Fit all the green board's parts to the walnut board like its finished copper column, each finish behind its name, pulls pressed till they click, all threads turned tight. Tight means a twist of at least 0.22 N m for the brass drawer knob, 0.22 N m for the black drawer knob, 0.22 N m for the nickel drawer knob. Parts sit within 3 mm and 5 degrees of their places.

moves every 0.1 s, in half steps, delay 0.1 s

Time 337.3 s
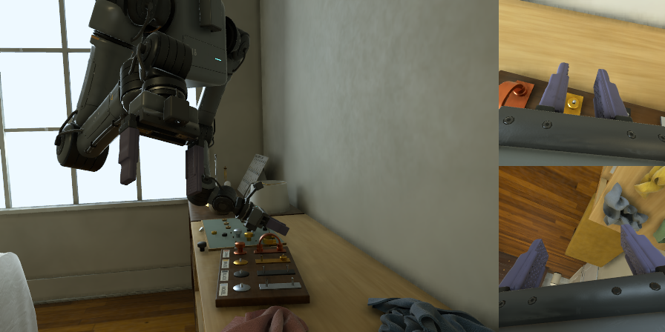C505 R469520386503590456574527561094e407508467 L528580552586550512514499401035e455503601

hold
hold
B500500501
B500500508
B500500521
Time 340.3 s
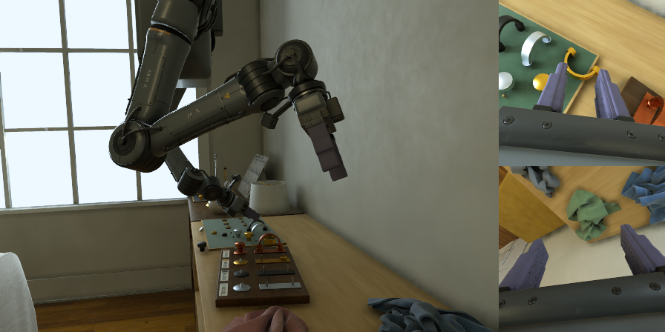C505 R537520413525590463534527590094e443508452 L503583614567560543551504414038e414491625

L459510609494518516500
L452510603494518516500
L441508599494518516500
L432510592494520513500
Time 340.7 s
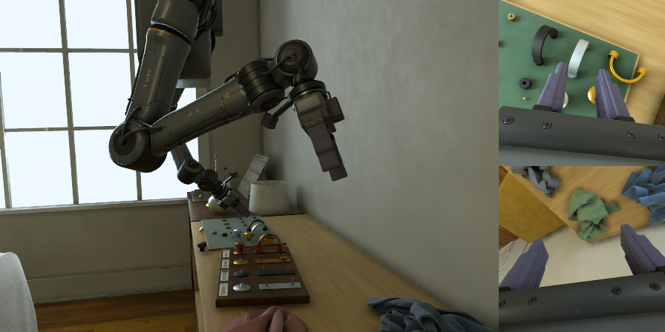C505 R537520413525590464534527590094e443508452 L493585638564570531538506408038e416473648

L422510586494520513500
L415508578494520513500
L407508571494520513500
L404510563494520511500e517466524
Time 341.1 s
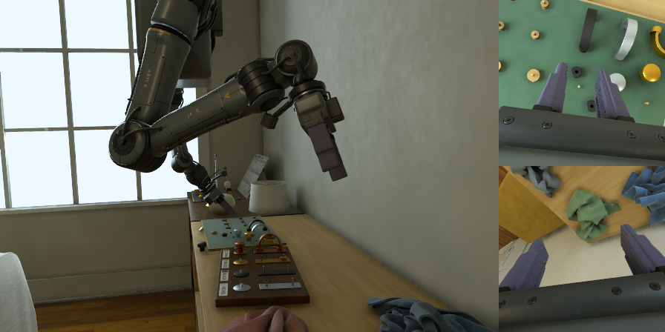C505 R537520413525590463534527590094e443508452 L475587657560578518523505403038e421459659

L403508555495518509500e516480516
L407506547495516509500
L418506536495514506500
L433506525496510505500
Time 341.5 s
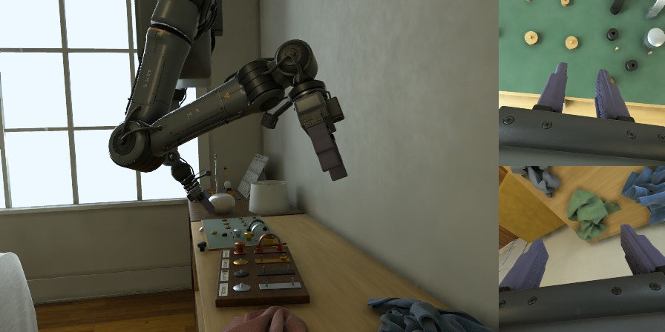C505 R537520413525590463534527590094e443507452 L454588669556582506509502400038e422456660

L452504515499508504500
L468502510500506503500
L485500506499502502500
L496500502
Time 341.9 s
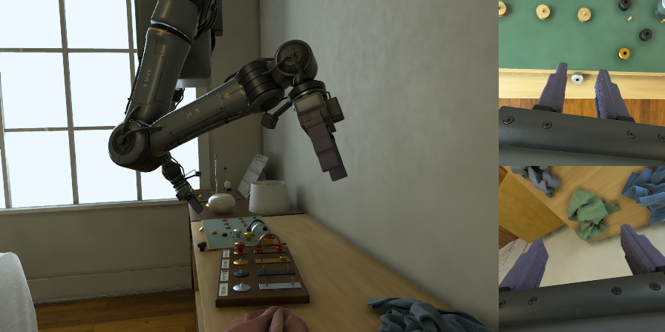C505 R537520413525590463534527590094e443507452 L445589672555584502503500400038e420457659

hold
hold
R500502500 L500502500
R500510500e500512500 L500510500e498510499
R500526500e500528500 L500526500e499526502
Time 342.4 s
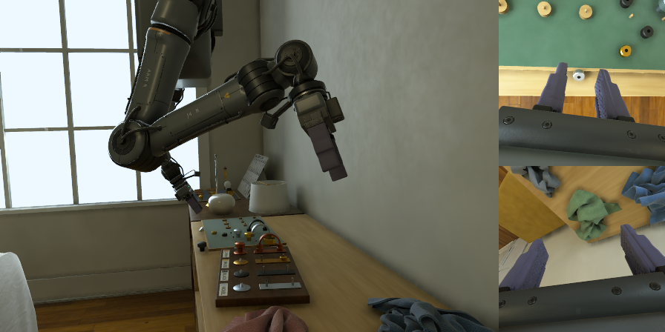C505 R537520413525590463534527590094e443508452 L444589672554584502504500400038e420458659

R500540500e500540500 L500540500e500540500
R500546500e497540500 L502546501e500546497
R500544500e497540500 L500544500e498544499
R500534500e503542500 L498534499e500534503
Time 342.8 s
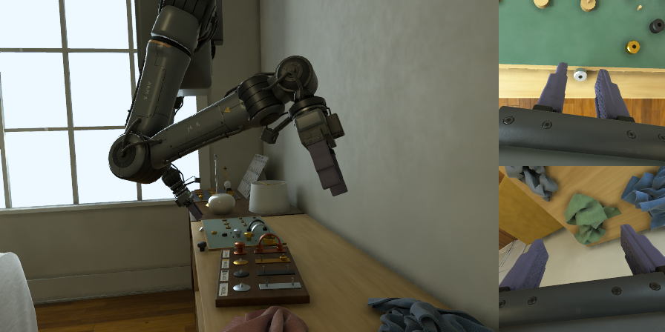C505 R537530413525590463534527590094e442517452 L445599672555584502504500400038e420468659

R500518500e504528501 L498518499e502518504
hold
hold
hold
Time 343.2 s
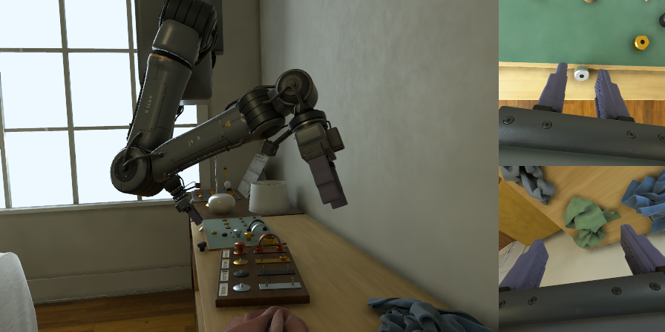C505 R537533413525590463534527590094e443520452 L445602672554584502504500400038e420470659

hold
L501504498499494504500
L501508498499488507500
L500512497500482510500
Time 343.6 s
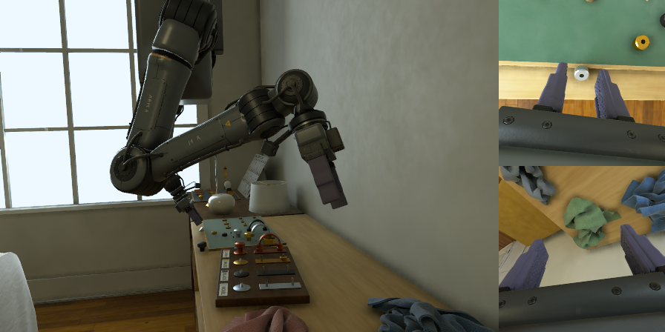C505 R537533413525590463534527590094e443520452 L445602672553585503507500400038e420469660

L498516496500482513500
L503522497499488507500
L506526499
L506526499
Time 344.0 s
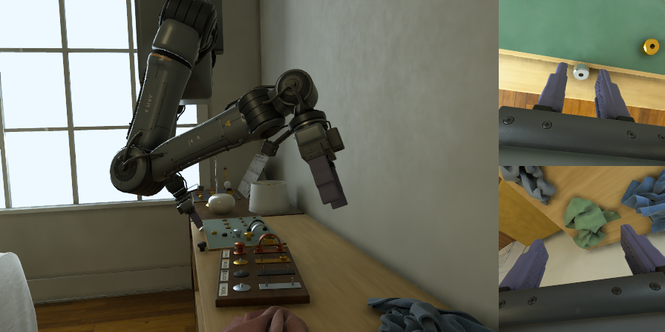C505 R537533413525590463534527590094e443520452 L445607671547588508517500402038e421471659

L507520501
L506510502
hold
hold
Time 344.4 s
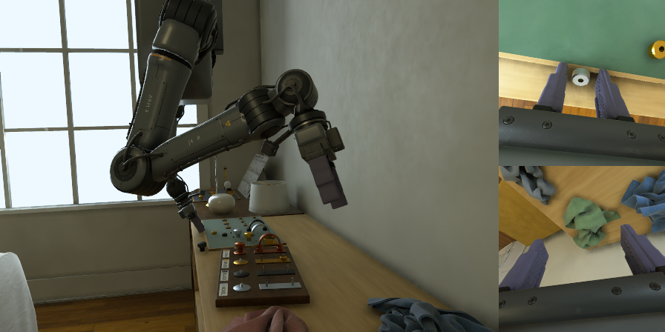C505 R537533413525590463534527590094e443520452 L446610671547588508517500401038e420474658

L500500500499500502463
hold
hold
hold
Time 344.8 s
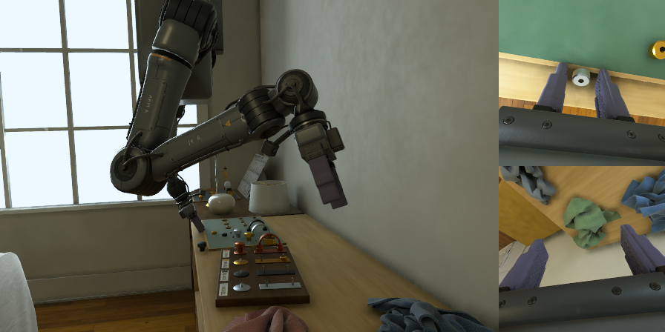C505 R537533413525590463534527590094e443520452 L446610671546588508517500401038e421474658

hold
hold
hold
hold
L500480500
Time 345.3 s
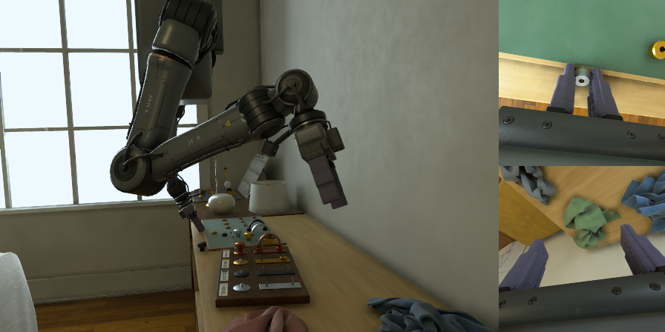C505 R537533413525590463534527590094e443520452 L446610671546588508517500401021e421474658

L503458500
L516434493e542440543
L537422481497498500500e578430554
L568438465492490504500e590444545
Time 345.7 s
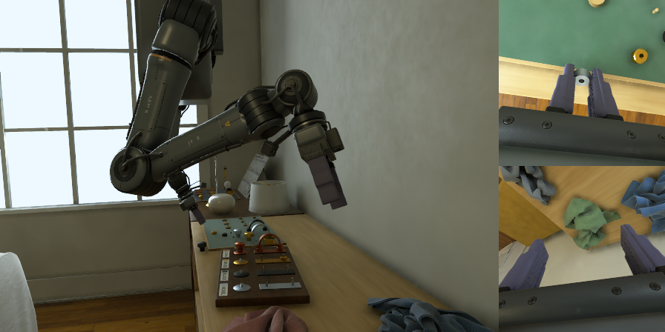C505 R537533413525590463534527590094e443521452 L450597669546589508518499402022e431461667

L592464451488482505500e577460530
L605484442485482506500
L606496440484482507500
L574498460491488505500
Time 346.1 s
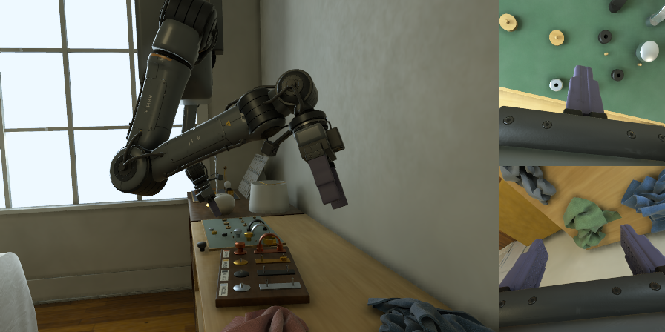C505 R537533413525590463534528590094e443520452 L472592657541591504532490406000e443455671

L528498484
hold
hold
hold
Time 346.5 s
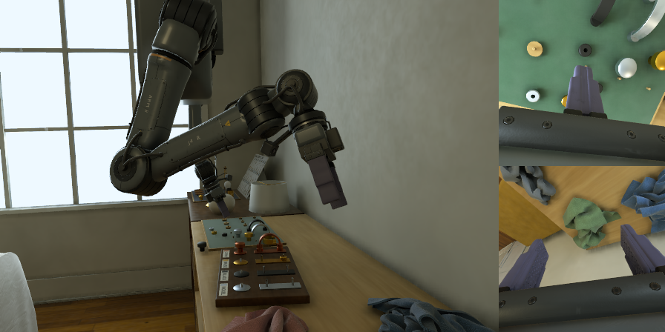C505 R537533413525590463534527590094e443520452 L476592655540592504533490406000e444455671

L485506509500500510538
L469512519499500520500
L453518531497500532500
L438522537494500542500
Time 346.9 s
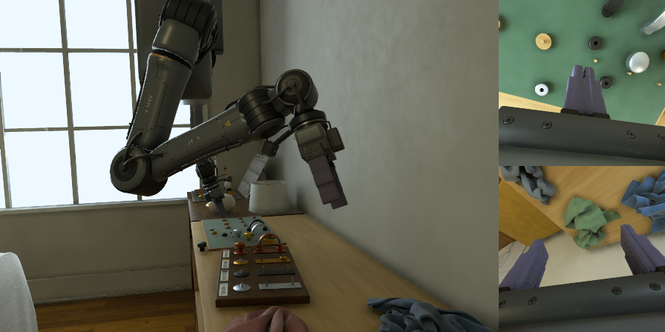C505 R537533413525590463534527590094e443520452 L469594659526596503534493406016e446453672

L438522537496500543500
L446522531498500537500
L466524519498500524500
L484524507
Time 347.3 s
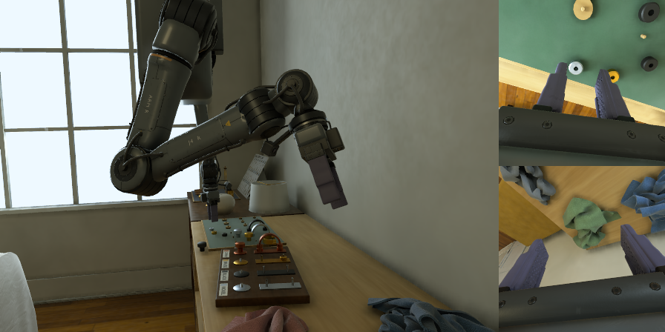C505 R537533413525590463534527590094e443520452 L458600666501600500535500406038e446455672

L495514503
hold
hold
hold
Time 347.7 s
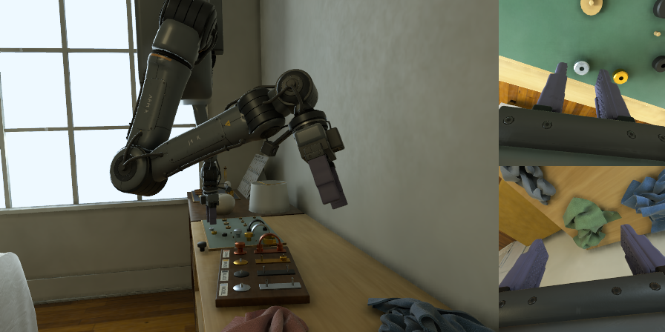C505 R537533413525590463534527590094e443520452 L458601666500600500535500406038e445457671

L498512499
L498524499
L498528499
L501526498
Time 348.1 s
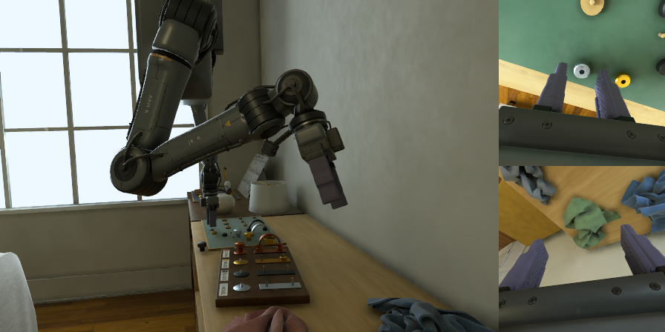C505 R537533413525590463534527590094e443520452 L457606666500600500535500406038e443461670

L503522500
L500518500
hold
hold
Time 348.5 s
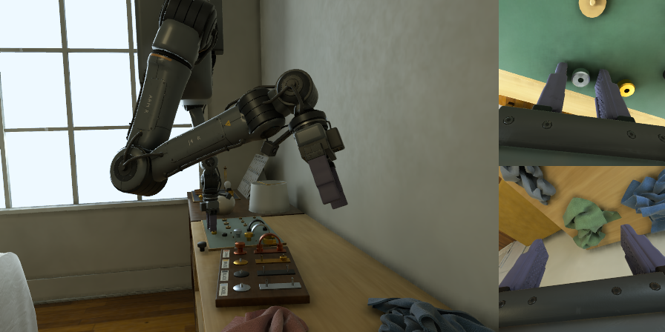C505 R537533413525590463534527590094e443520452 L457609666500600500535500406038e441466668

L500500500500500500462
hold
L500500500
hold
hold
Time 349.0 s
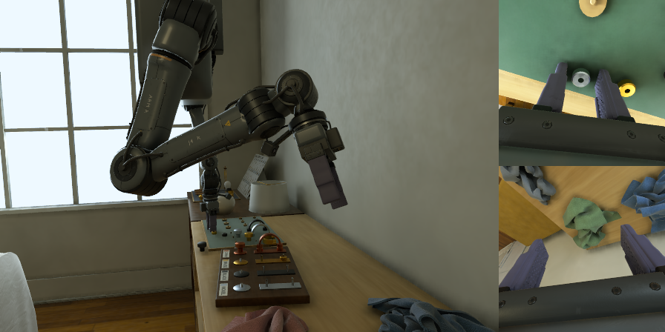C505 R537533413525590463534527590094e443520452 L457609666500600500535500406030e441466668

hold
hold
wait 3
L501482498
L505460497
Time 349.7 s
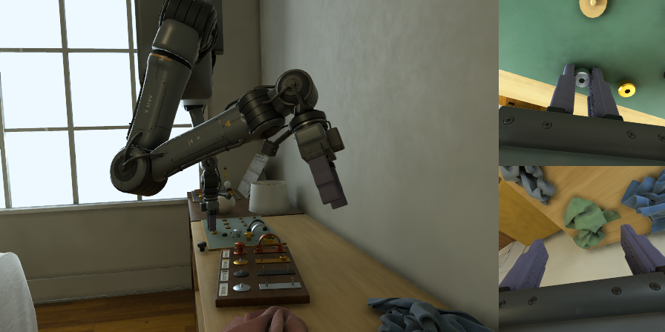C505 R537533413525590463534527590094e443521452 L457609666500600500535500406021e442464669

L520440491
L540430476
L568446458
L590472442
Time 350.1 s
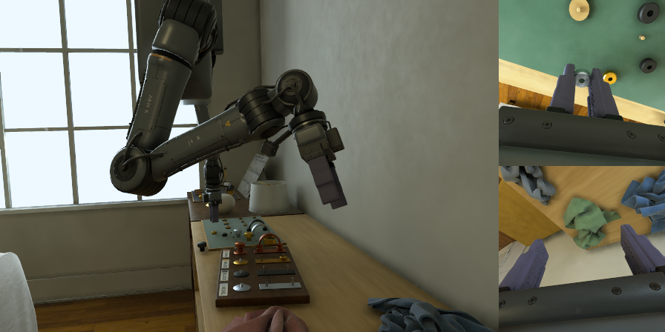C505 R537533413525590463534527590094e443520452 L464595662500600501535501406021e449452672

L599490434500498500500
L603496435500496500500
L603498438499496502500
L605498436499496502500
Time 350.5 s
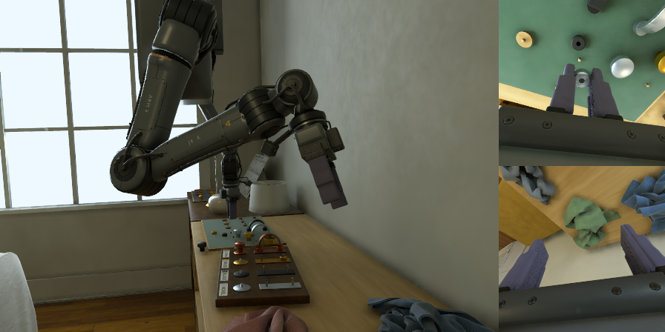C505 R537533413525590463534527590094e443520452 L486593648500600500537500407021e448464670

L604498433500494500500
L602498433500492500500
L599498431500490500500
L595498426500488500500
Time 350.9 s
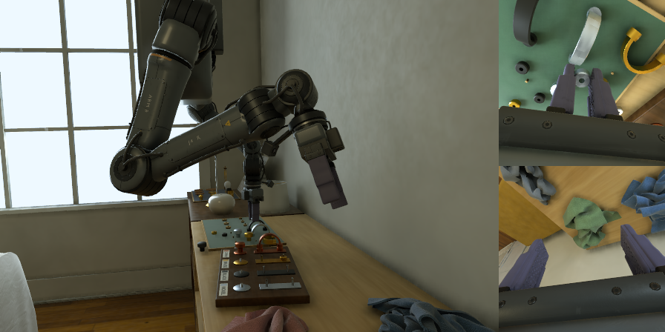C505 R537533413525590463534528590094e443520452 L509593633500600500542500409021e455485661

L589500418500482500500
L581500411500478500500
L570498405502474501500
L563498399502468501500
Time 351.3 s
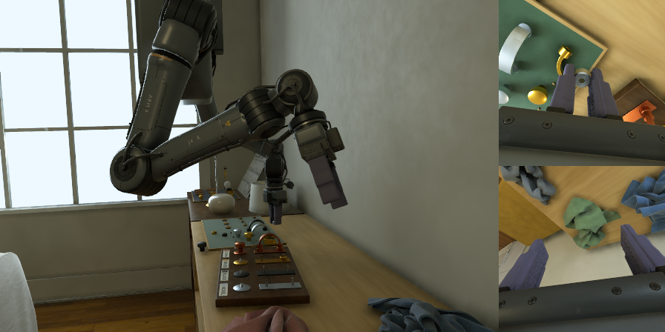C505 R537533413525590463534528590094e443520452 L528592615500600500555500416021e469501648

L554498394500462500500
L541498391500458500500e559536432
L528498391500452500500e561518444
L519496392500448500500e556516442
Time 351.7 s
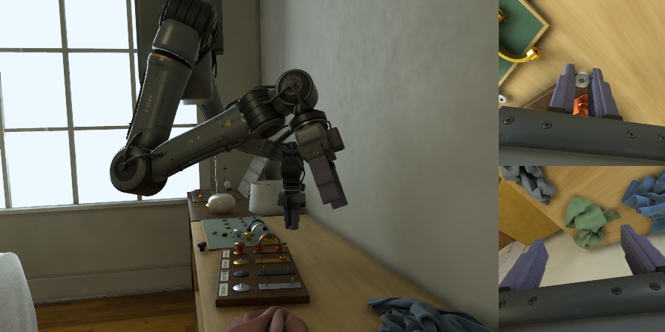C505 R537533413525590463534528590094e443520452 L539592591500600500577500437021e483509633

L508498393500444500500e536526431
L498500392500442500500
L491498394500442500500
L487498399500440500500
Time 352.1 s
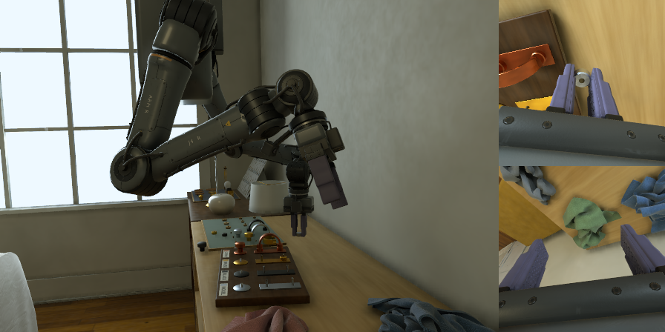C505 R537533413525590463534528590094e443521452 L541591567500600500597500475021e489515616

L484498404500436500500
L480498405500434500500
L480498408500434500500
L480500411500434500500e465522414
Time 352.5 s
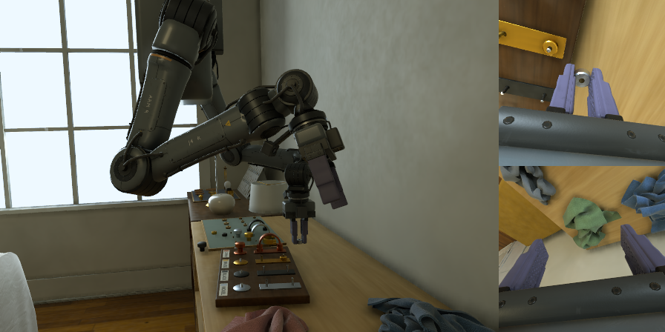C505 R537533413525590463534527590094e443521452 L537591545500600500597500524021e487520598

L482498415500432500500e444522417
L479498418500430500500e447514435
L481498422500430500500
L486498426500430497500
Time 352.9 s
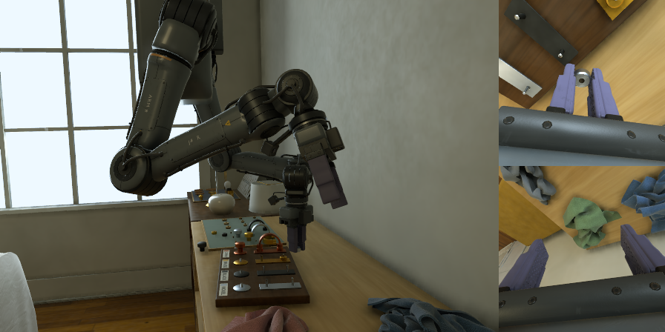C505 R537533413525590463534527590094e443520452 L533591526499600500571501570021e477523582

L485498428500430497500
L484500432498430499500
L485500436498432499500
L489504444500436500500
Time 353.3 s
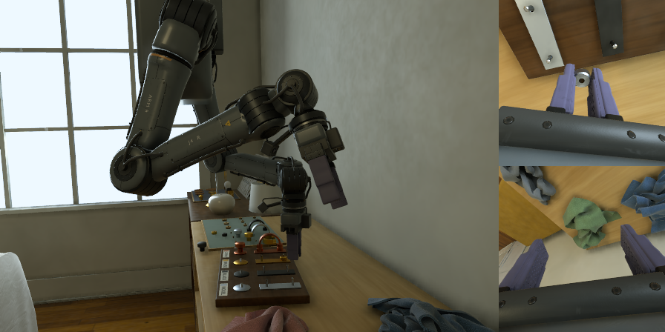C505 R537533413525590463534527590094e443520452 L529591510500600500525500597021e476523576

L493514455500450500500
L494524469498466499500
L496528483498484499500
L498526493
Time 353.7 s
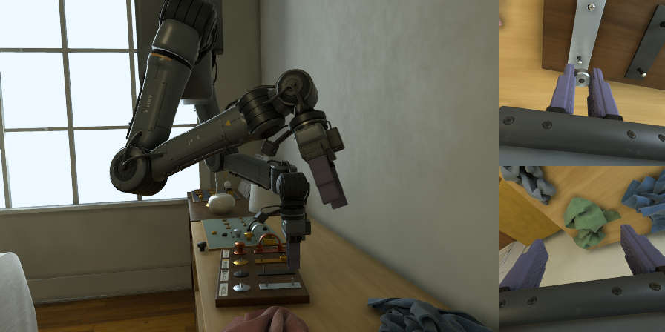C505 R537533413525590463534527590094e443520452 L528595501500600500491500600021e478522572

L501514498
L500504500
L499500502500500500500
L500500500
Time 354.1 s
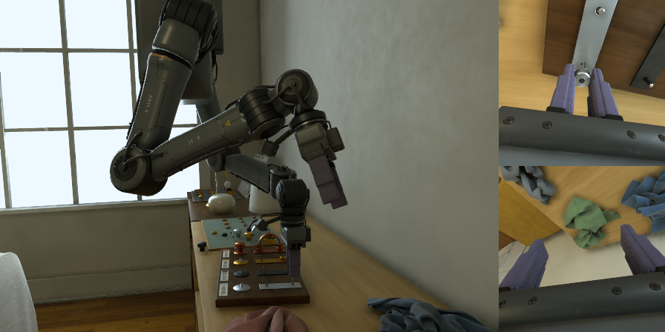C505 R537533413525590463534527590094e443520452 L527597501500600500491500600021e479522572

L500500500
L499504502
L496508502
L497510503
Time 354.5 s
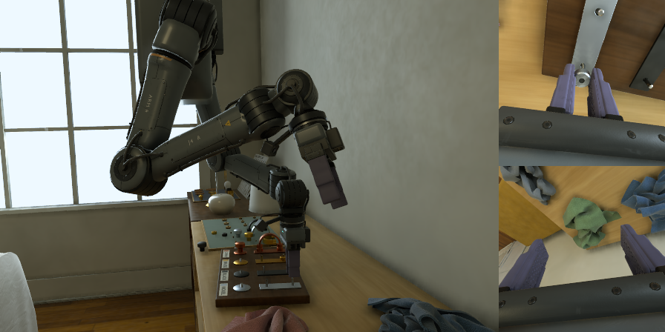C505 R537533413525590463534527590094e443520452 L527598501500600500490500600021e479522573

L499510502
L500512500
L500512500
L500510500
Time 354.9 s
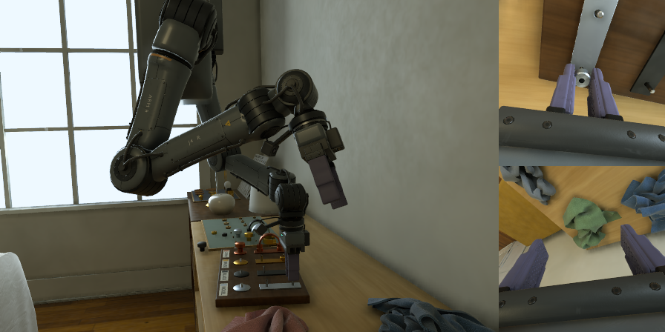C505 R537533413525590463534527590094e443520452 L527601501500600500490500600021e480521573

L500510500
L500510500
L500510500
L500510500
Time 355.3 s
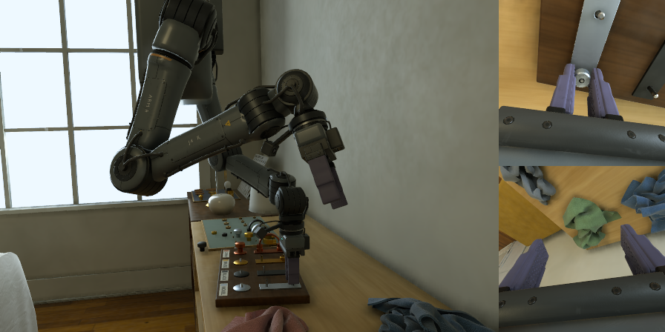C505 R537533413525590463534527590094e443520452 L527603501500600500490500600021e481521572

L500510500
L501508498
hold
L500500500
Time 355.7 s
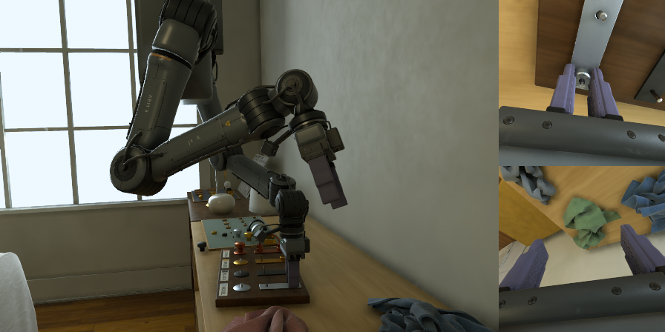C505 R537533413525590463534527590094e443520452 L527605501500600500490500600021e481521572

hold
L500500500500500500514
hold
hold
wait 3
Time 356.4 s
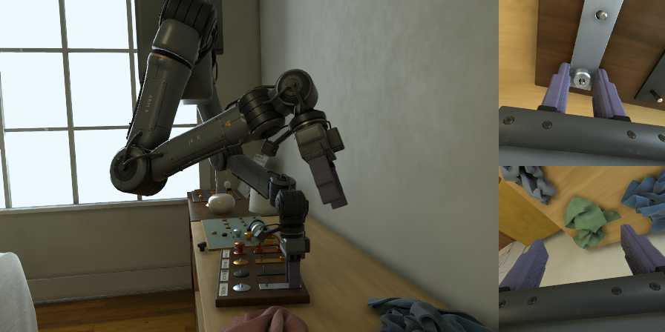C505 R537533413525590463534527590094e443520452 L527605501500600500490500600035e481521572

hold
hold
L500482500
L501460506500498500500
L504444524500496500500
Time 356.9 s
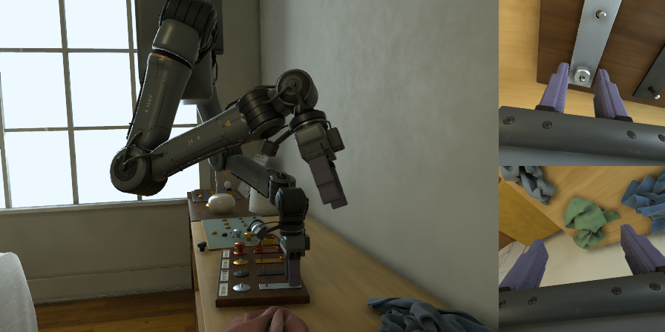C505 R537533413525590463534527590094e443520452 L527600502500600500490500599035e479522573

L510440550500494500503
L518460585500490500500
L525486611502488501500
L526500623502488501500
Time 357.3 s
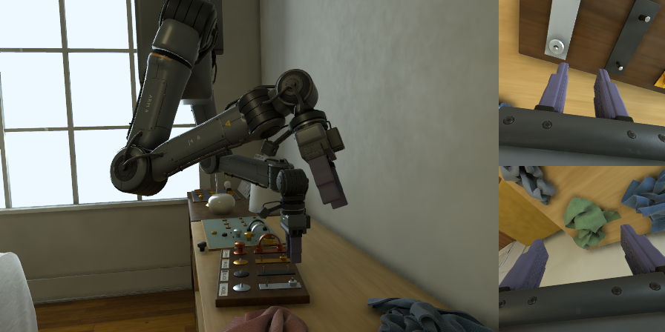C505 R537533413525590463534527590094e443520453 L531591519500600500483500599038e470525582

L527504621500486500500e468506541
L526504620500486500500
L526502620502486501500
L523502620502486501500
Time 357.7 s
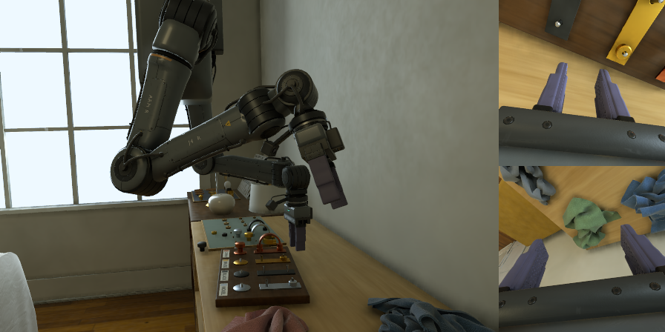C505 R537533413525590463534527590094e443521453 L537592546500600499473501596038e462526589

L521502619500486500500
L513502620501486498500
L503502622503484500500
L490502622502484501500
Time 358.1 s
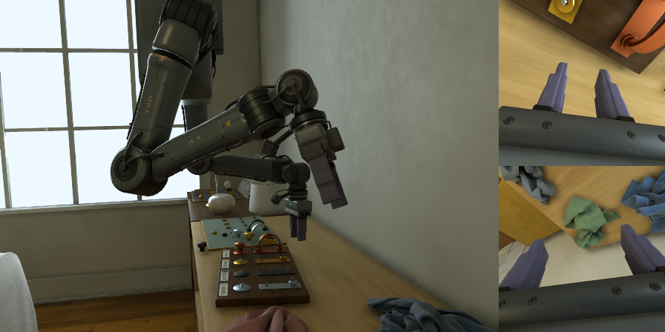C505 R537533413525590463534527590094e443521453 L539592573500600500462500592038e456526592

L481502617500484500500
L465504614500484500500
L454502612503484500500e467498502
L441502607503484500500e464496499
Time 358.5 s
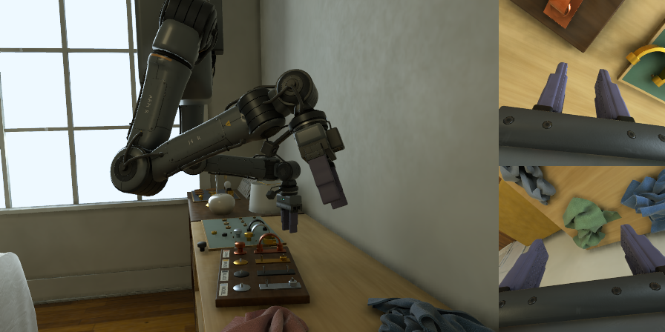C505 R537533413525590463534527590094e443521453 L532593599500600499451500587038e449526591

L431502599500484500500e461494488
L417504587500484500500e457492480
L410502581502484501500e458492478
L403502573502484501500
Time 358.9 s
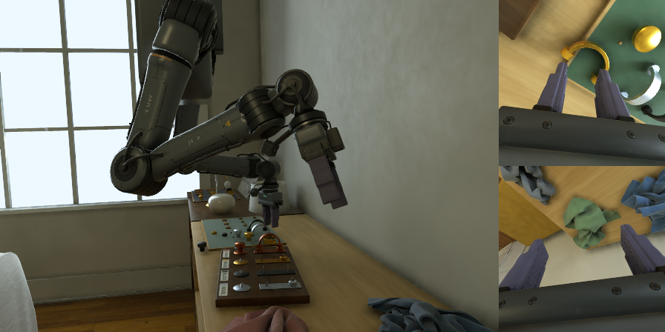C505 R537533413525590463534527590094e443521452 L514593619500600500440500580038e440524586

L400502568500486500500
L397502565502486501500
L397502562502486501500
L395502564500486500500e481494495
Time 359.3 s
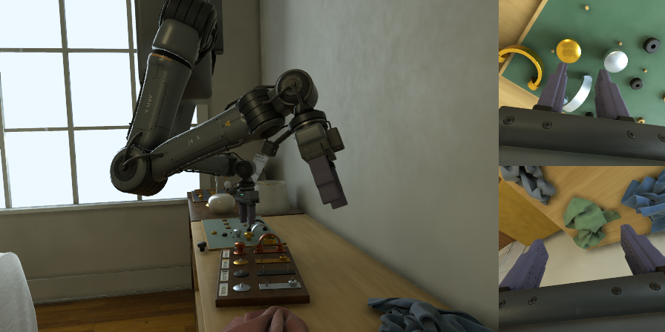C505 R537533413525590463534527590094e443520453 L491594634500600500432500573038e433522581

L397502562500486500500
L401500561502488501500
L406504554502488501500
L425516544500490500500
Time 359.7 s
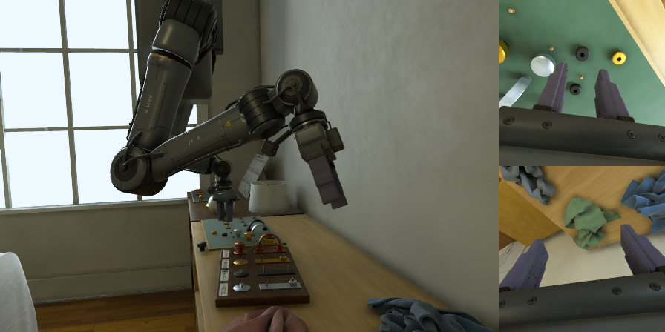C505 R537533413525590463534527590094e443520453 L469594647500600500425500566038e428520583

L446528534500492500500
L472530518
L491528505
L497516500
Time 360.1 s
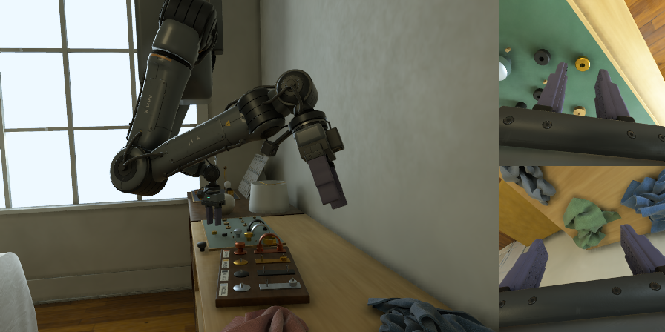C505 R537533413525590463534527590094e443520452 L461601652500600500423500563038e422518586

hold
hold
hold
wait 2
L503512500
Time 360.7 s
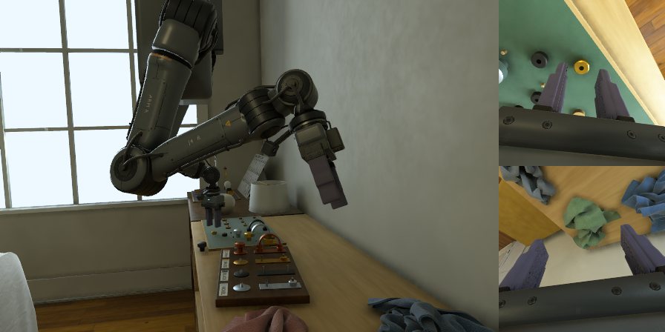C505 R537533413525590463534527590094e443520452 L461601652500600500423500563038e421518586

L503524500499500502500
L500526500
L500524500
L497522500
